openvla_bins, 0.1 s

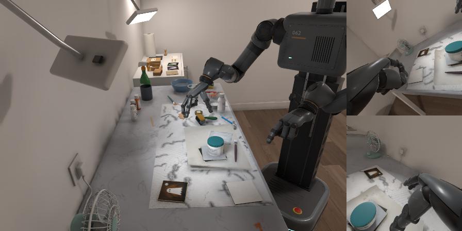R 113 -14 1064, 14 98 14, -97 16 -20, 96, tips 17 -13 122, 29 106 124, 6 107 125, -13 40 67. L 401 95 870, -21 93 30, 80 -1 60, 0, tips 35 -78 94, 30 -110 121, 6 -40 65, -13 -38 59. Camera 661, -6 -88 -47

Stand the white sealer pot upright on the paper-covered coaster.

124 124 129 128 128 128 255 128 128 128 128 128 128 128 128 128 128 128 128 128 128 128 128 128 128 0 128 128 128 128 128 128 128 128 128 128 128 128
